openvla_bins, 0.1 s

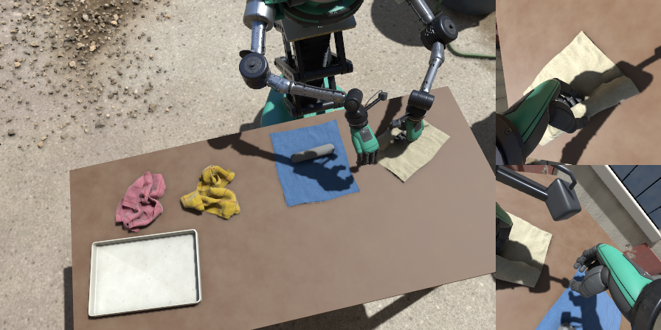R 395 -40 1367, 7 41 91, 45 80 -40, 24, tips 15 27 124, 21 66 125, 4 66 125, -13 67 122, -27 69 109. L 538 -117 1473, -27 -3 96, -56 -81 -19, 31, tips 15 -24 125, 21 -70 125, 4 -70 125, -13 -70 122, -28 -71 109. Base. Camera 2154, -7 -42 -91

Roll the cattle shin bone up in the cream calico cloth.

128 128 128 128 128 128 64 128 128 128 128 128 128 128 128 128 128 128 128 128 128 128 128 128 128 128 128 128 27 128 132 127 128 123 127 128 123 127 128 127 128 128 125 128 128 128 128
